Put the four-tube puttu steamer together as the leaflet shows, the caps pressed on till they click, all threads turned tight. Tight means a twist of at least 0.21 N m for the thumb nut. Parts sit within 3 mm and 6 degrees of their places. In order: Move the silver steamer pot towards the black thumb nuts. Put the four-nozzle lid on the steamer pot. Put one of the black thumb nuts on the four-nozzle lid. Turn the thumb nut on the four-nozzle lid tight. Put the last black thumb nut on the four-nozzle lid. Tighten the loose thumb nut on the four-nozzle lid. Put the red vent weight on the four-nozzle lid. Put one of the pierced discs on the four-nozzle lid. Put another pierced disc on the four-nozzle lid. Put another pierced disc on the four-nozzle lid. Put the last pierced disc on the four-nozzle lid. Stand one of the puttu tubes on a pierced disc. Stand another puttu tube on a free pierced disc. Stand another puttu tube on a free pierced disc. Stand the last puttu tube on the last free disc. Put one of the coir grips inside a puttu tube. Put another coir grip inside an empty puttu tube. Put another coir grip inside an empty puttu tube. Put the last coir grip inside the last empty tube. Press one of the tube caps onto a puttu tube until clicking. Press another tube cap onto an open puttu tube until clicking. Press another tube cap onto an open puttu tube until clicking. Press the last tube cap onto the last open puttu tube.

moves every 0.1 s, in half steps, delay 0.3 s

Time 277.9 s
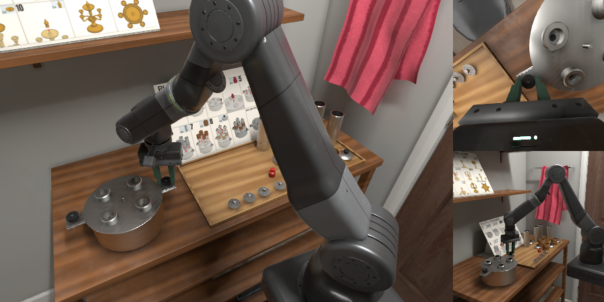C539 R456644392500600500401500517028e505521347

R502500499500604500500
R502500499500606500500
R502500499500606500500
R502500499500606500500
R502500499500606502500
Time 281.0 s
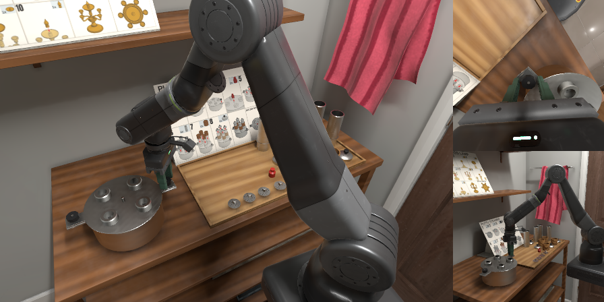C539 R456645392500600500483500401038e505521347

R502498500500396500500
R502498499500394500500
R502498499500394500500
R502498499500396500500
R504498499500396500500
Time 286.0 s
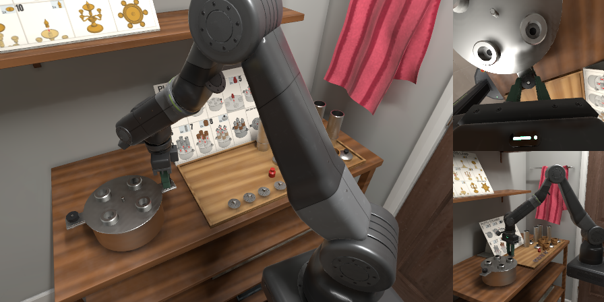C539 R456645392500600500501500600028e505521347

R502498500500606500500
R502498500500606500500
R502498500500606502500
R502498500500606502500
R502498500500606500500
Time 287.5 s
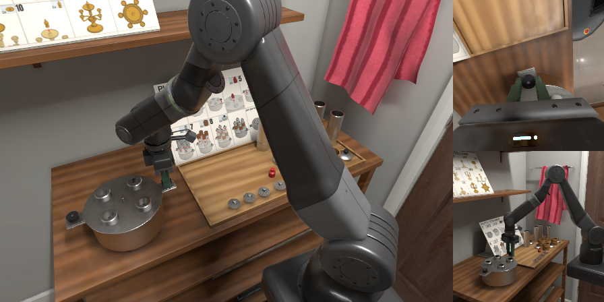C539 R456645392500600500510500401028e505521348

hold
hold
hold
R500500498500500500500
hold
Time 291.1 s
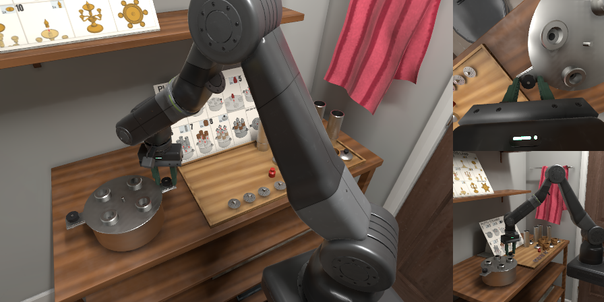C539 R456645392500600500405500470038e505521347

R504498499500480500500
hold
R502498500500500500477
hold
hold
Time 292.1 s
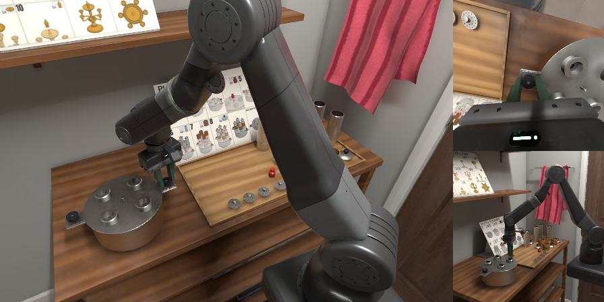C539 R456645392500600500429500430028e505521347

R502498499500582500500
R502498499500598500500
R502500499500602500500
R502498499500602500500
R502498499500602500500
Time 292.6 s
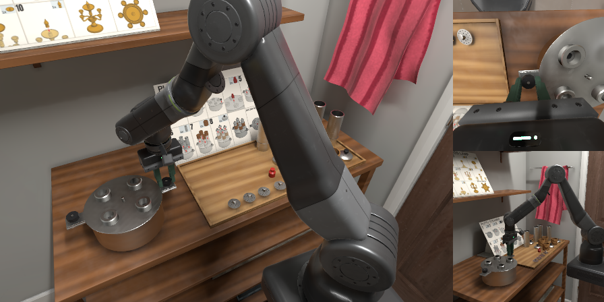C539 R456645392500600500406500465028e505521347

R502498499500602500500
R502498499500602500500
R502498499500602500500
R502498499502602500500
R502498499502602500500
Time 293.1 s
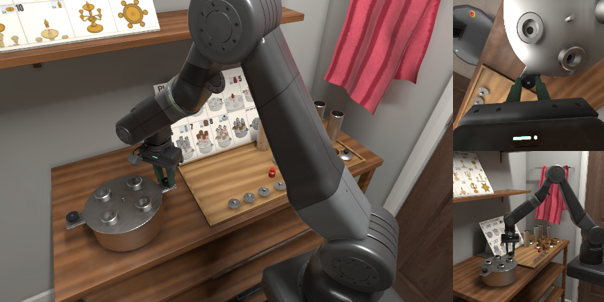C539 R456645392500600500425500566028e505521348

R502498499500600500500
R502498499500600500500
R502498499502602500500
R502498500502602500500
R502498500500602500500
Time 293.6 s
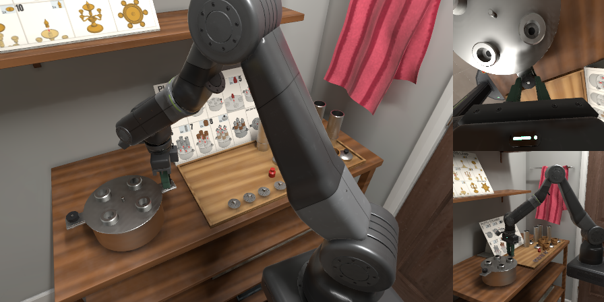C539 R456645392500600500502500600028e505521348

R502498500502602500500
R502498500502602500500
R502498500500602500500
R502498500500602500500
R502500500502602500500
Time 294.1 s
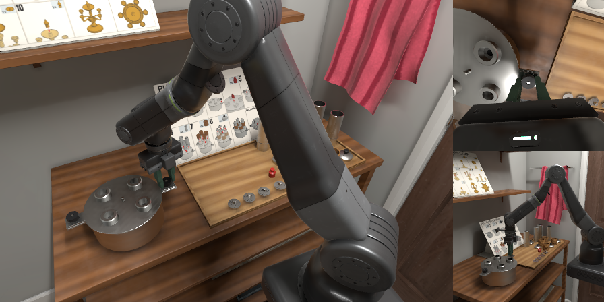C539 R456645392500600500584500554028e505521348

R502500500500602500500
R502498500500602500500
R502498500500602500500
R504498501500600500500
R504498501500594500500
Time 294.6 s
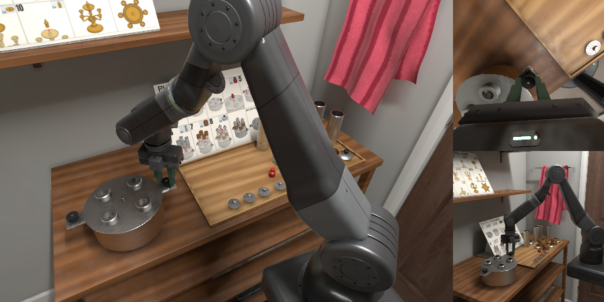C539 R456645392500600500588500452028e505521348

R504498499500558500500
R504498499500520500500
hold
hold
R504498499500500500510
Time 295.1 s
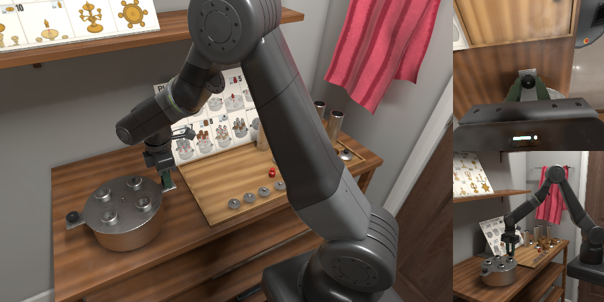C539 R456645392500600500541500409028e505521347

hold
hold
hold
hold
hold
hold
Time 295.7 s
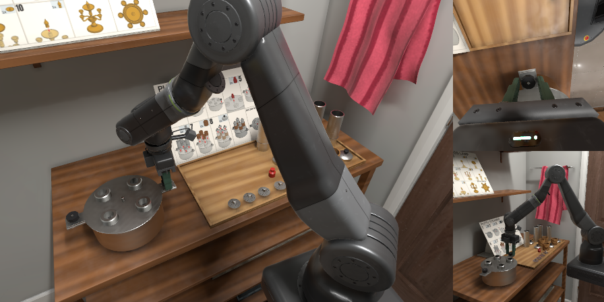C539 R456645392500600500540500408038e505521348

hold
R502500500500458500500
R502498500500416500500
R502498499500402500500
R502498499500402500500
R502498499500402500500
R502498499500402500500
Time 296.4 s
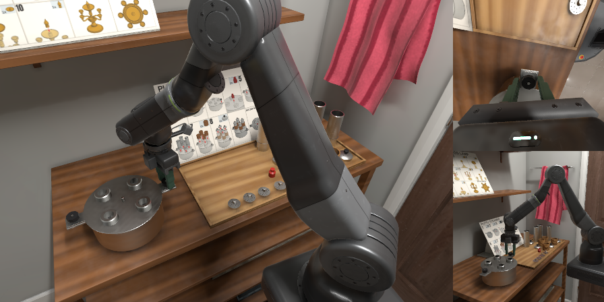C539 R456645392500600500579500439038e505521348

R502498499500402500500
R502498499500402500500
R502498500500402500500
R504498501500402500500
R504498499500402500500
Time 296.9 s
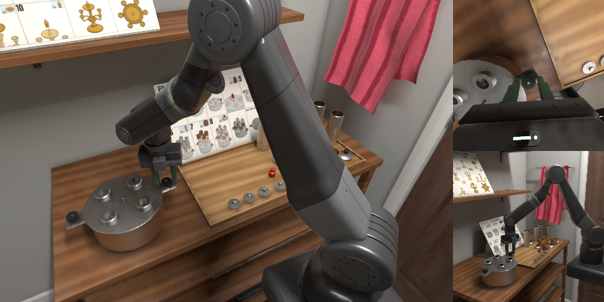C539 R456645392500600500596500528038e505521347

R502498499500402500500
R502498499500402500500
R502500499500400500500
R502498499500400500500
R502498499500402500500
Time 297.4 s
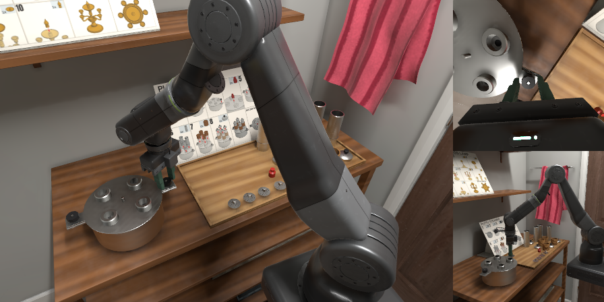C539 R456645392500600500533500594038e505521347

R502498500500402500500
R502498500500402500500
R504498499500402500500
R504498499500410500500
R502498499500444502500
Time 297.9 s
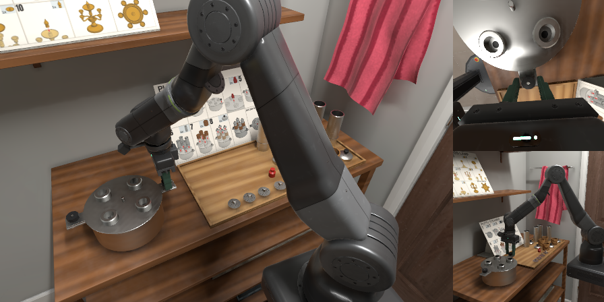C539 R456645392500600500443500582038e505521348

hold
R502498499502498500500
R502498499502500500477
R502498499500500500500
hold
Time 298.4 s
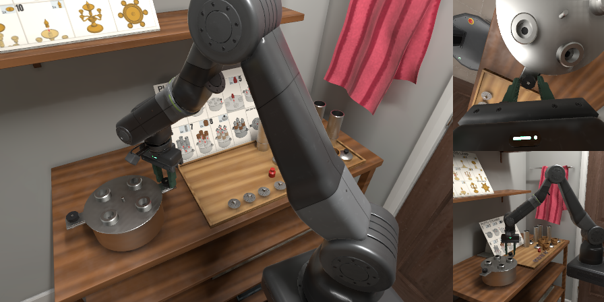C539 R456645392500600500413500550038e505521347

hold
hold
hold
hold
hold
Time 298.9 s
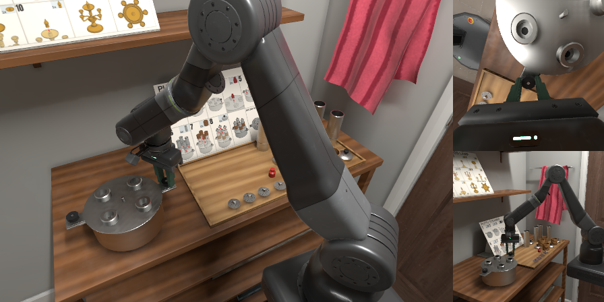C539 R456645392500600500413500550028e505521347

R502498500500502500500
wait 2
R502498500500526500500
R502498500500550500500
R502498499500556500500
R502498499500558500500
R502498499500558500500
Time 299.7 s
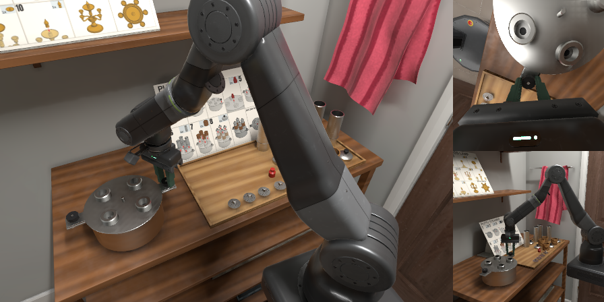C539 R456645392500600500421500562028e505521347

R504498499500558500500
R504498499500558500500
R504498499500558500500
R502498499500482500500
hold
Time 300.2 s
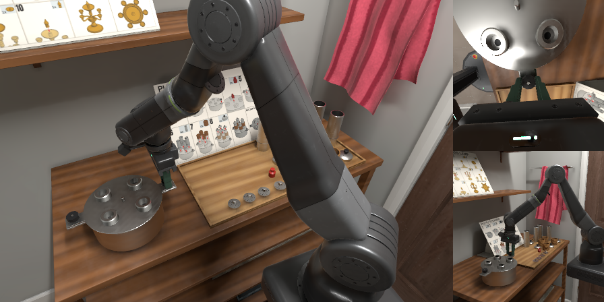C539 R456645392500600500464500593028e505521347

hold
hold
hold
R502498500500518500500
R502498500500536500500
R502498499500530500500
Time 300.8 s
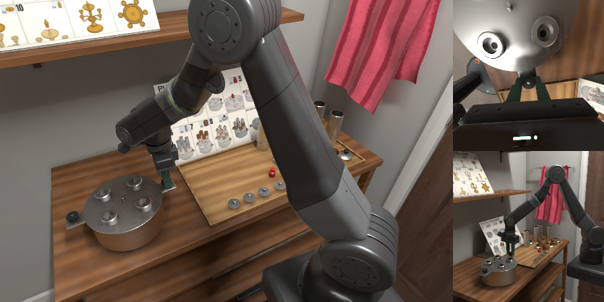C539 R456645392500600500462500593028e505521347

hold
hold
R502498499501504502511
hold
R502498499500504500500
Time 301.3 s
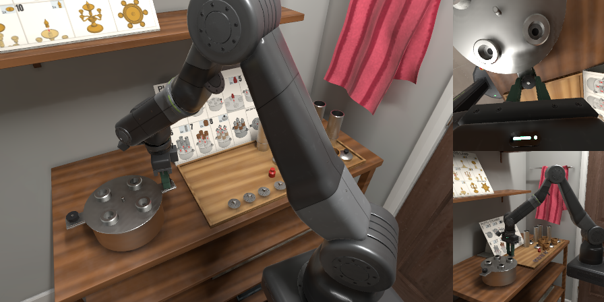C539 R456645392501600500477500597028e505521347

hold
hold
hold
hold
hold
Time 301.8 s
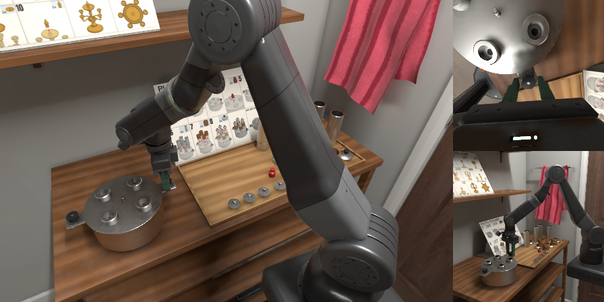C539 R456645392500600500479500598039e505521347

R502486500
R506474501
R523468508
R544470515500502500500
R568478525500508500500
R587490533500516500500
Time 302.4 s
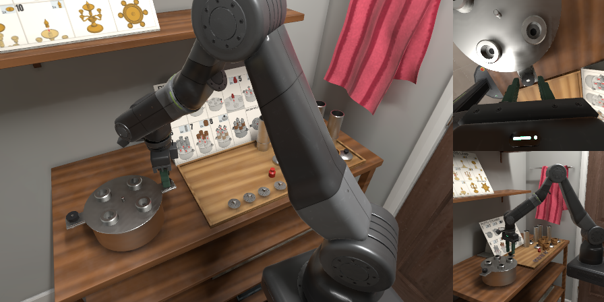C539 R459640393500600500479500598039e508519347

R594500537500522500500
R596506537500528500500
R596508537500530500500
R596510537500532500500
R594512537500532500500
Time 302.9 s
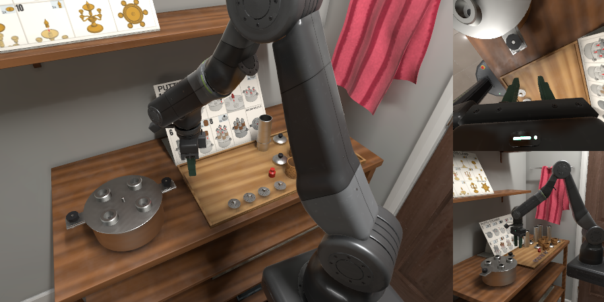C539 R480639402500600500496500600039e520514350

R594512537500530498500
R596512537500530498500
R596514535502532500500
R594516537502532500500
R593516534500530498500
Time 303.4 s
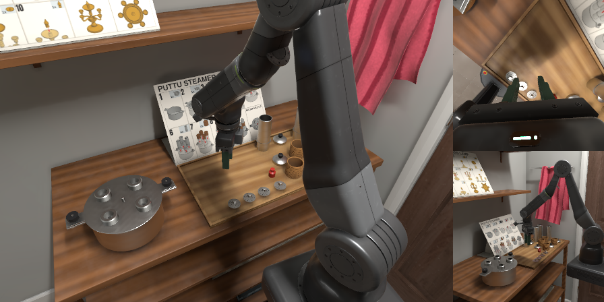C539 R506642412500600499525501597039e530513357

R588520535500528498500
R585524533500524500500
R572526527500516500500
R555526521500508498500
R536530513
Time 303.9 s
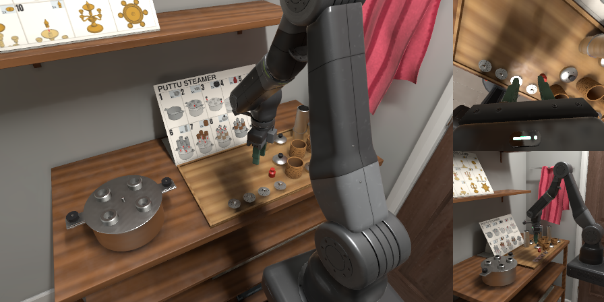C539 R533649423499600500552501585039e539515367

R521534507
R510532502
R504526499
R501514496
hold
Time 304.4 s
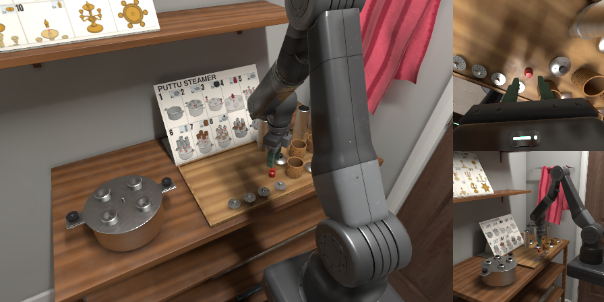C539 R540658426500600500554501584039e540520376

hold
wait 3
R499498498
hold
hold
hold
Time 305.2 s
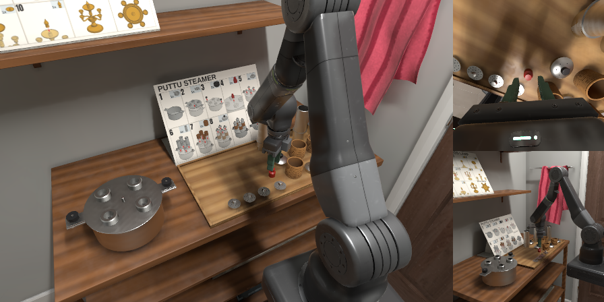C539 R540659426500600500554500584039e540521377

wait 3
R500510498
R500522498
R500532498
R500536498
R500530498
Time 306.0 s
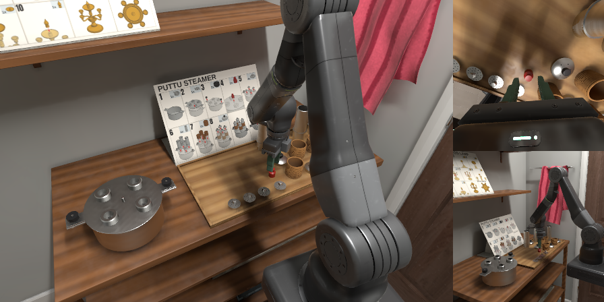C539 R540661426500600500554500584039e539523379

R500520498
R500510498
hold
hold
R500498498502500500471
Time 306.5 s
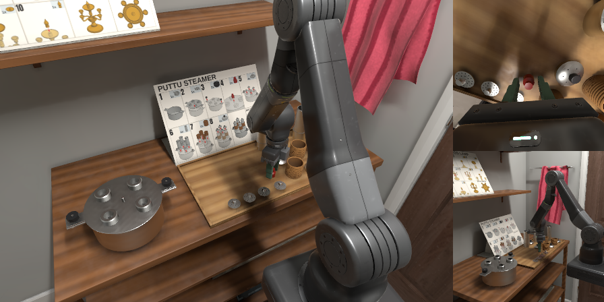C539 R540668426500600500554500584039e537527384

hold
hold
hold
hold
hold
hold
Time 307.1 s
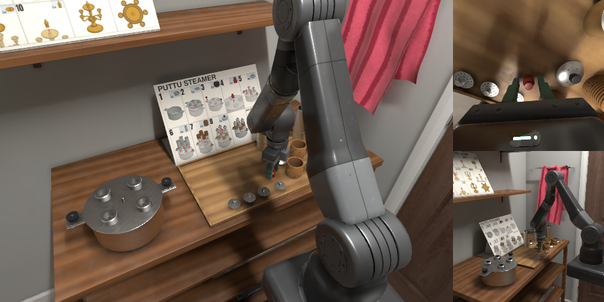C539 R540668426500600501554500584023e537527384

hold
R500486500
R497470497
R485454492
R469442484
R446440475
R428446466
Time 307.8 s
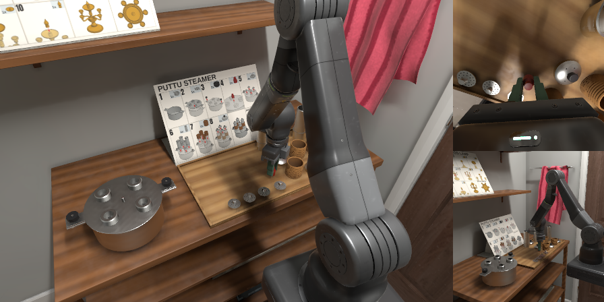C539 R539664426500600501554500584022e538523380

R417456462
R413462459
R411468458
R409472458
R409474460
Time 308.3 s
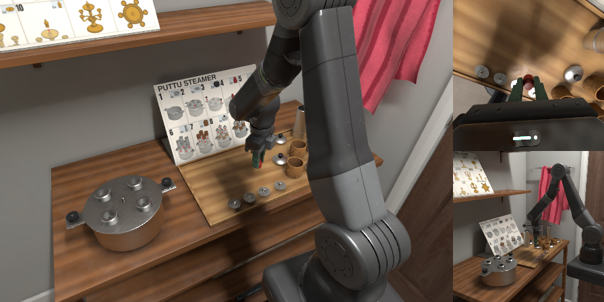C539 R521650418500600501554499584022e532515364

R407476459
R407476457
R409476458498500501500
R409476460
R409478460
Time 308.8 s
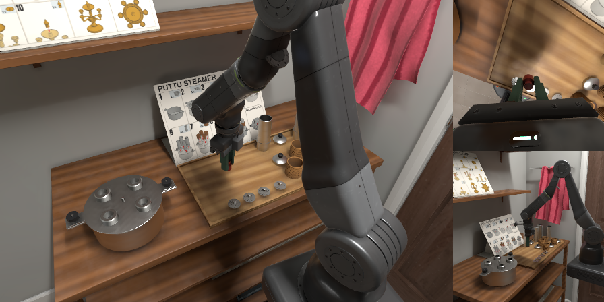C539 R496643407500600501554499584022e524513353

R409478458
R409478458
R409478458
R409478458
R409478458
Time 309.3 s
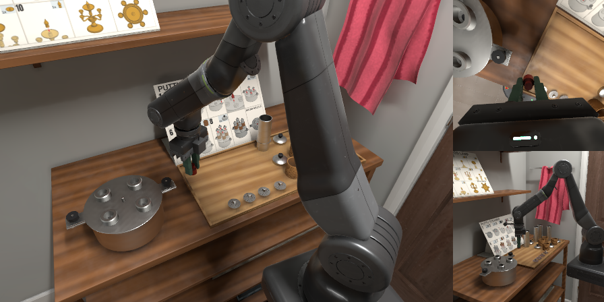C539 R467636394500600500554500584022e515515346

R411480460
R413486461
R419492462
R432498467
R446504475
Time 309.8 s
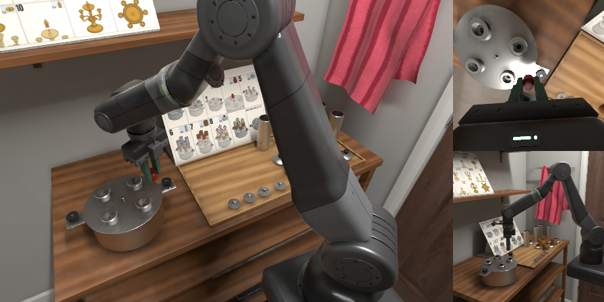C539 R444631384500600500554500584022e505519340

R465514483
R480524491
R493528494
R500524498
R502512499
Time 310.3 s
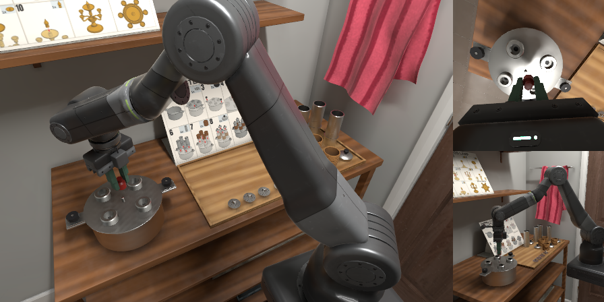C539 R428633377500600500554500584022e496525339

hold
hold
hold
hold
hold
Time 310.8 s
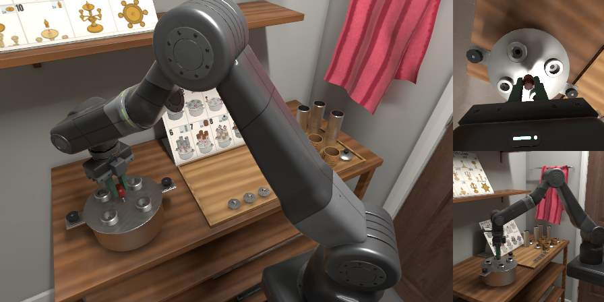C539 R428638377500600500554500584022e494526339

R504498501
hold
R504498499
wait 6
R502500499
R503504497
R503508495
R501508496
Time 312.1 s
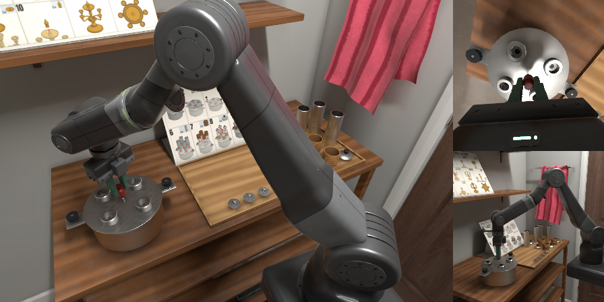C539 R428638377500600500554500584022e494526339

R500508498
R502508500
R504510499
R502510499
R502510499
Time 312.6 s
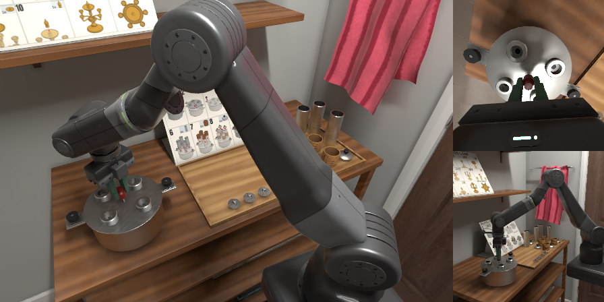C539 R428640376500600500554500584022e493527339

R502510500
R502508500
R502508500
R502506499
hold
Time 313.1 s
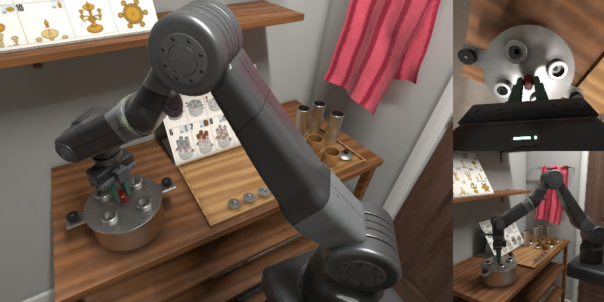C539 R428644376500600500554500584022e492528339

hold
R502500499500500500512
hold
hold
hold
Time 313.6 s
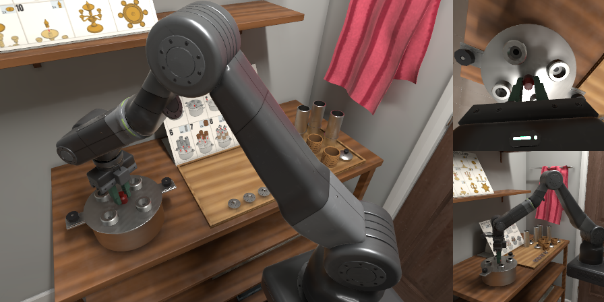C539 R428645376500600500554500584024e491529339

R502498500
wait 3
R502484499
R504466499
R514448501
R528440505500500500493
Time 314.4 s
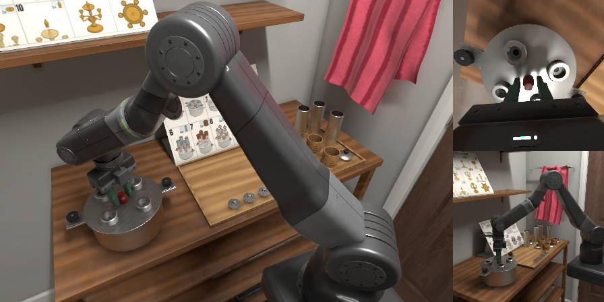C539 R428645376500600500554500584034e492528339

R553448509
R575464514500498500500
R592484518500496500500
R602500520500496500500
R608512522500496500500
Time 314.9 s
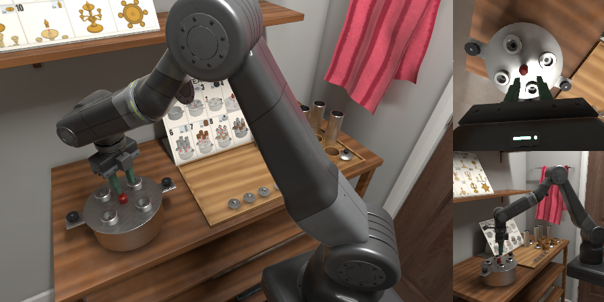C539 R436632378500600500554500584034e504519338

R608520522500494498500
R606524519500494498500
R604524519500494498500
R604526521500494500500
R604528521500494500500
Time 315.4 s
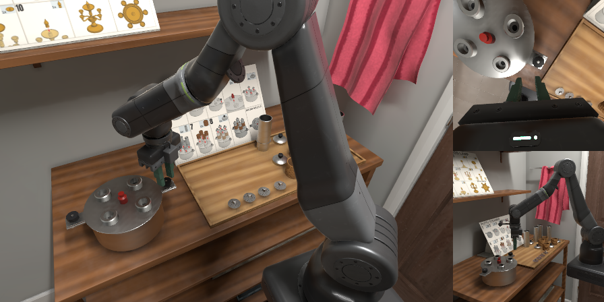C539 R467635384499600500549501587027e518512340

R602534520502494499500
R596540519502494499500
R583546516
R567550512500498500500
R548556507
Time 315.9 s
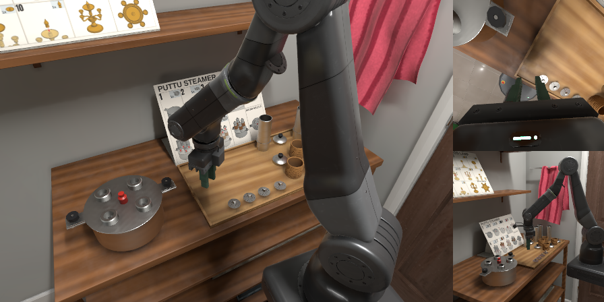C539 R493643389500600500544500590027e526510345

R528556505
R512546503
R504532499
R502516499
hold
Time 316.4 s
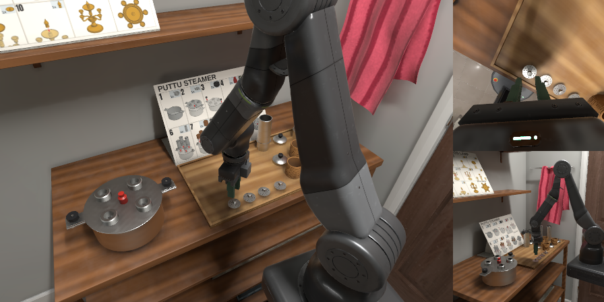C539 R506659392499600500543500590027e521516356

hold
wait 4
R500506498
R500514500
R500522500
R500526500
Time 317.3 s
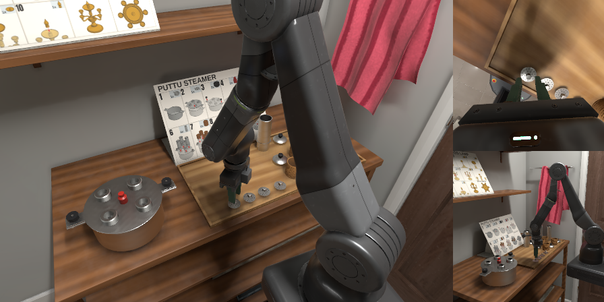C539 R506661392500600500543500590027e519518358

R500522498
R500514498
R502506499
hold
hold
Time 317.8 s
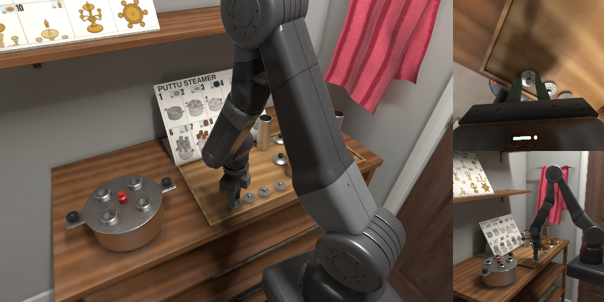C539 R506667392500600500543500590027e515521362

R500498500500500500479
hold
hold
hold
hold
